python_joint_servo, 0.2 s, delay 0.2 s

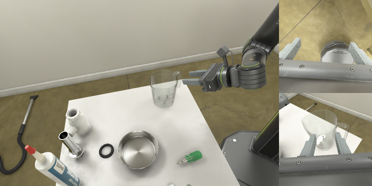R joints -20 12 128 -52 -104 78, 247 -477 186, -5 -88 -47, -100 7 -2, 42. L joints 44 8 53 10 -96 5, 641 234 108, 0 0 -100, 0 -100 0, 110. Torso joints 840. Camera 734 -317 640, -52 -45 -73, -57 81 -9
right.servo_j([-0.351, 0.210, 2.241, -0.908, -1.810, 1.362])
right.gripper.move(0.042)
left.servo_j([0.768, 0.147, 0.925, 0.175, -1.675, 0.091])
left.gripper.move(0.110)
torso.move(0.840)

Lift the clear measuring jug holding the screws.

right.servo_j([-0.363, 0.118, 2.046, -1.076, -1.854, 1.602])
